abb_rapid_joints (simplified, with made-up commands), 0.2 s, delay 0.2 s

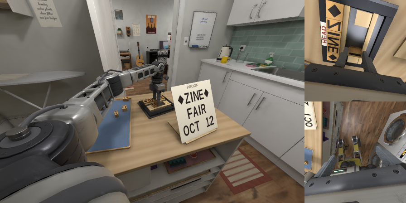R joints 164 32 -117 88 -31 111 -128, 300 -163 430, 0 0 -100, 0 -100 0, 110. L joints 86 51 -79 53 -97 95 -17, 536 457 69, -1 0 -100, -31 -95 0, 39. Torso joints 338. Base. Head 45 32. Camera 104 63 413, 60 60 -52, 71 -71 0
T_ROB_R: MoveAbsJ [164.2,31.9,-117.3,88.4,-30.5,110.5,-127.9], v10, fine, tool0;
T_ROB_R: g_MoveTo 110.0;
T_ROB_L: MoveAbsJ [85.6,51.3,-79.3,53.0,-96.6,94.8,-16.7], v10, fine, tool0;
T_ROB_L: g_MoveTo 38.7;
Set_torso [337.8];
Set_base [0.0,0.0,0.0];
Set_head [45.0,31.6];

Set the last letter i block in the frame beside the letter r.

T_ROB_L: MoveAbsJ [85.5,50.0,-79.2,51.9,-97.0,94.0,-15.9], v30, fine, tool0;
T_ROB_L: g_MoveTo 32.8;
Set_head [44.9,31.6];
